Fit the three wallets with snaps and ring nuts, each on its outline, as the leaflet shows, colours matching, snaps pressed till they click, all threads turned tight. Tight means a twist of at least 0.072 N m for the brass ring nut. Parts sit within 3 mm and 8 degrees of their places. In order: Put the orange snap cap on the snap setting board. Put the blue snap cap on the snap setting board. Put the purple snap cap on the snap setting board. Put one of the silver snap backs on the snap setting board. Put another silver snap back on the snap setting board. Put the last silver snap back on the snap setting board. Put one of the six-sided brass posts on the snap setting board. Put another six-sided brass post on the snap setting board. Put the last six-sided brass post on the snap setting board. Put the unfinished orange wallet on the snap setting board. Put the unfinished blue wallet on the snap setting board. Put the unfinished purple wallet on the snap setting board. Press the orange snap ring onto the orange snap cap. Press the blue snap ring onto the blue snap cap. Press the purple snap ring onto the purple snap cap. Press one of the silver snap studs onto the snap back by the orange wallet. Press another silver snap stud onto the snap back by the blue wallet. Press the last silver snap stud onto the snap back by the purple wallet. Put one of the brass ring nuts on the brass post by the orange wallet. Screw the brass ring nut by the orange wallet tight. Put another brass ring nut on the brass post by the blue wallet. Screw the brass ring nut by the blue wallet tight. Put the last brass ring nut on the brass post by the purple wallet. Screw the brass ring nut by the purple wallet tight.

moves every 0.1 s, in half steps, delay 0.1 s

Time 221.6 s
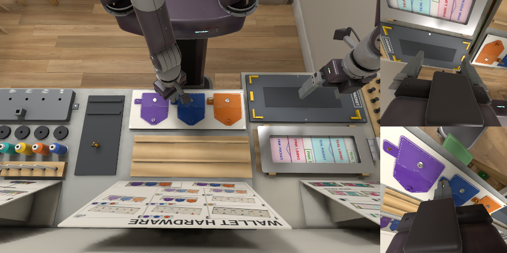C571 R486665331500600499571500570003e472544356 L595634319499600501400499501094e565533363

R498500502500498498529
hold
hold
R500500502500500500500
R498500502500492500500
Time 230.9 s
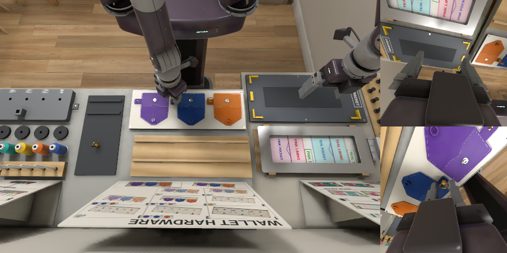C571 R487665331501600500409501541032e472544356 L595634319499600501400499501094e565533363

R498498502500392500500
R498498502500392500500
R498498502500390500500
R498498502500390498500
R498500502500390498500
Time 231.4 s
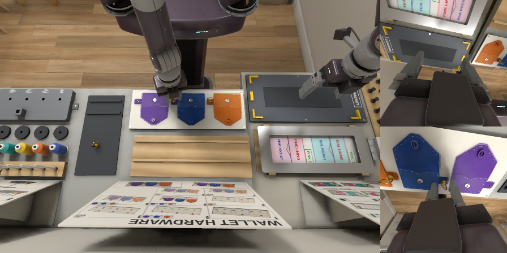C571 R487665331501600500412501453032e471544356 L595634319499600501400499501094e565533363

R496500502498390500500
R498498502498392500500
R498498502500390500500
R498498500500390500500
R498500500498390500500
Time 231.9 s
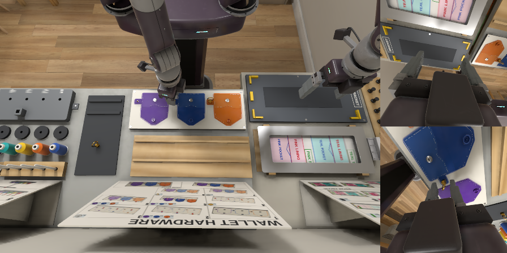C571 R486665331501600500495500400032e471544356 L595634319499600501400499501094e565533363

R498500502498390500500
R500498502500392500500
R500498502500392500500
R498498502500392500500
R498498502498390500500
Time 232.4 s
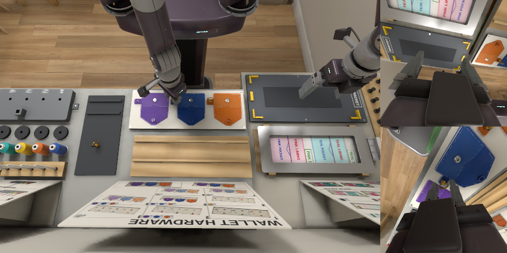C571 R487665331500600500583500444032e471544356 L595634319499600501400499501094e565533363

R498498502498390498500
R498500502500392500500
R498500502500408500500
R500498502500450500500
hold
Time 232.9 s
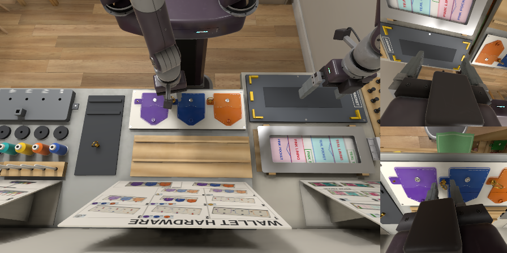C571 R487665331500600499597500524032e471544356 L595634319499600501400499501094e565533363

hold
R498498502500500498468
hold
hold
hold
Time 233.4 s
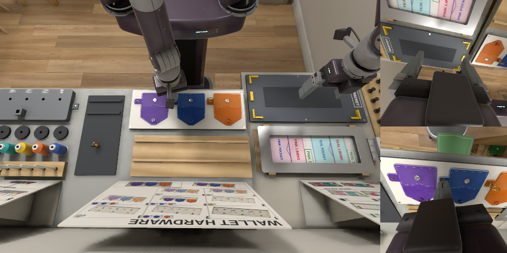C571 R487665330501600500597499525003e471544356 L595634319499600501400499501094e565533363

hold
hold
R498500502500546500500
R498502502500592500500
R498502502500608500500
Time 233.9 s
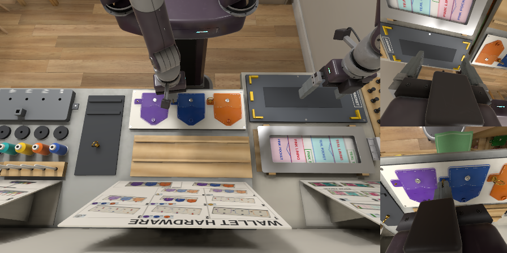C571 R486665330501600499600499491003e471544356 L595634319499600501400499501094e565533363

R498502502500608500500
R498502502500610500500
R498502502500610500500
R498502502500610500500
R498502502500610500500
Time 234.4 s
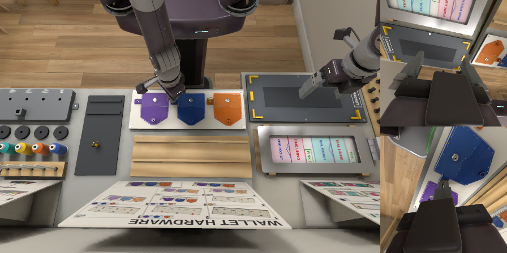C571 R486665331501600499545499410003e471544356 L595634319499600501400499501094e565533363

R498502502500610500500
R498502502500610500500
R500502502500610500500
R500502502500612500500
R500502502500610498500
